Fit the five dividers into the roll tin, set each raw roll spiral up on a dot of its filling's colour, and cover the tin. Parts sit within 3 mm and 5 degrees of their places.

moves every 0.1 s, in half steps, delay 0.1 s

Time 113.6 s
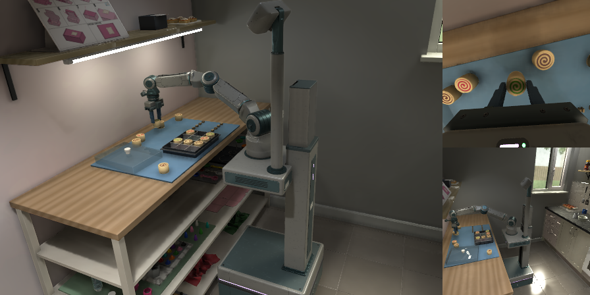C523 R401667755500600500558500582043e486608733

R586484425
R590496421
R590498421497498500500e587428493
R590498421497496500500e580432486
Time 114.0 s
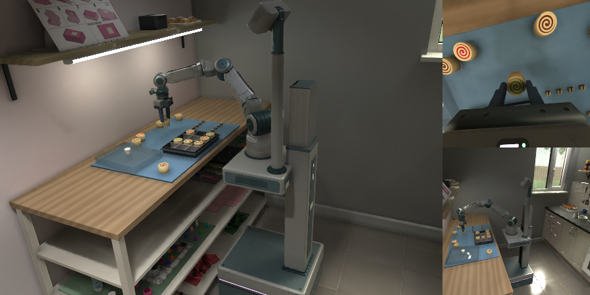C523 R418665740500600501556500583042e505593734

R589500419
R589500419499498499500
R590500421499498499500
R590498421500496500500
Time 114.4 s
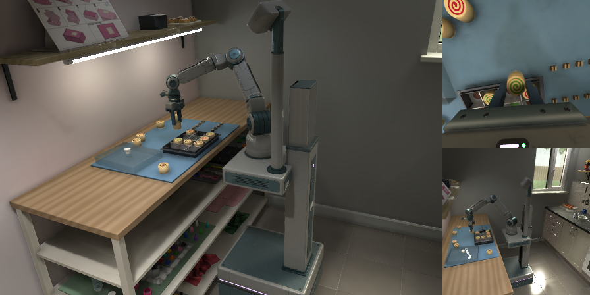C523 R436666724500600500555500584042e520580729

R589500422
R584502423499498499500
R570510437499498499500
R545520458
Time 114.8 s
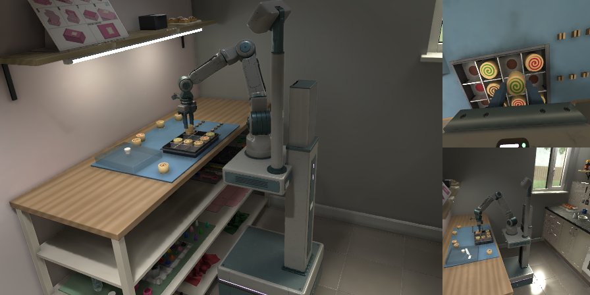C523 R453666710500600501553499585042e532571721

R523522478
hold
hold
hold
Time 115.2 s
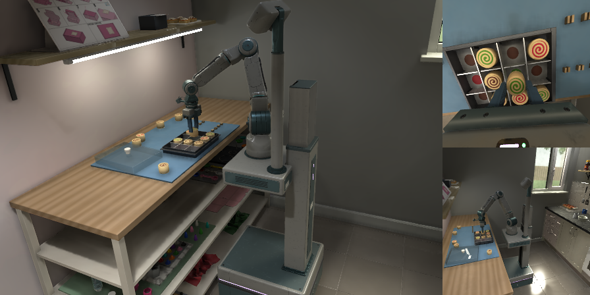C523 R456669707500600500553500585042e532570720

hold
R500512500
R500524500499498501500
R500538500
R500544500
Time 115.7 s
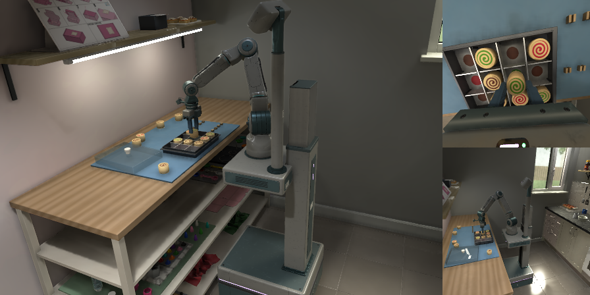C523 R456672707500600500552500585042e531572722

R500538500
R500526500
R500512500
R500506500500500500511
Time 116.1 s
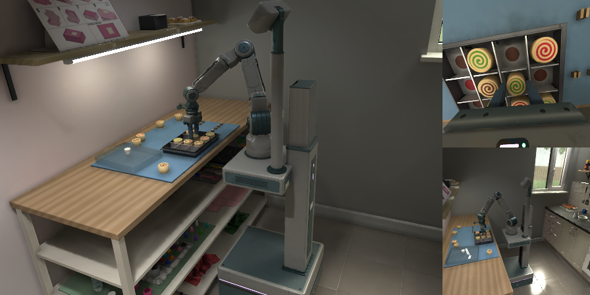C523 R456679707500600500552501585042e528573723

hold
hold
hold
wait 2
R500480500
